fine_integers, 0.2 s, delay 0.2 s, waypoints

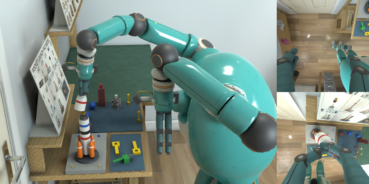R 530 22 317, 13 -19 -97, 15 -97 21, 0, tips 0 3 140, 12 0 140, -12 18 147. L 259 391 369, 0 0 -100, 0 -100 0, 126, tips 0 75 145, 12 -74 147, -12 -74 147. Base. Camera 338 1277 941, -1 -90 -44, -100 1 0
52999,2243,31666,29231,2360,1713,0,0,253,13981,1151,-38,14046,-1152,1793,14683,25906,39081,36895,-31390,-10,-24,12610,0,7514,14544,1152,-7404,14655,-1151,-7405,14655,0,0,0

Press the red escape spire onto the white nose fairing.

53010,2225,31607,29179,2317,1827,0,0,508,13965,1152,-585,13722,-1251,1550,14591,25957,39044,36849,-31421,-28,4,12610,0,7514,14544,1152,-7404,14655,-1151,-7405,14655,-53,-13,3
